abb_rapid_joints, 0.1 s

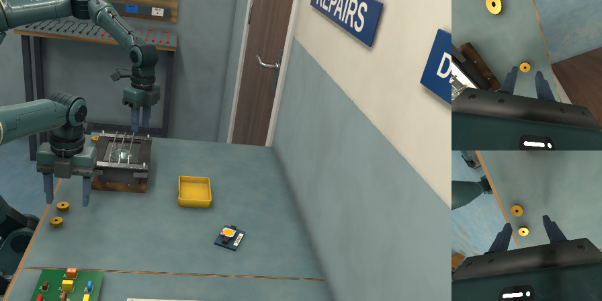R joints 100 68 -109 128 -92 81 -24, 349 -266 48, -1 0 -100, 99 -12 -1, 64. L joints 104 22 -115 84 107 -72 15, 511 95 61, -1 -1 -100, 66 75 -2, 36. Torso joints 314. Base. Camera 456 -1119 623, 23 86 -45, 97 -19 13
T_ROB_R: MoveAbsJ [100.2,67.8,-108.5,127.5,-91.9,81.1,-23.9], vmax, fine, tool0;
T_ROB_R: g_MoveTo 64.1;
T_ROB_L: MoveAbsJ [104.1,21.9,-114.7,83.6,106.6,-72.4,14.8], vmax, fine, tool0;
T_ROB_L: g_MoveTo 36.3;
Set_torso [314.2];
Set_base [0.0,0.0,0.0];

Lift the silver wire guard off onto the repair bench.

T_ROB_R: MoveAbsJ [103.5,61.7,-107.0,124.9,-87.0,82.8,-21.1], vmax, fine, tool0;
T_ROB_L: MoveAbsJ [104.7,24.9,-112.1,85.9,105.5,-75.1,-11.5], vmax, fine, tool0;
Set_base [-0.1,-0.1,0.0];
